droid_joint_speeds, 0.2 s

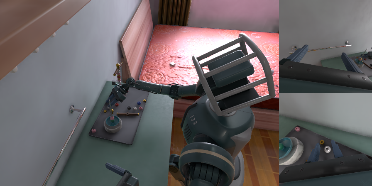R joints 41 26 -25 68 -112 57 -41, 662 -196 834, 56 56 -61, 70 -71 -1, 37. L joints -1 41 59 142 -105 77 -5, 367 394 1158, 98 -16 -14, -19 -97 -16, 110. Torso joints 353. Base. Camera 151 594 1769, 26 -69 -68, -94 -34 0

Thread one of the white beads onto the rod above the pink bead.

[-0.04, -0.05, -0.01, -0.18, 0.06, -0.12, -0.19, 0.66, 0.00, 0.00, 0.00, 0.00, 0.00, 0.00, 0.00, 0.00, 0.000, 0.000, 0.000, 0.00]
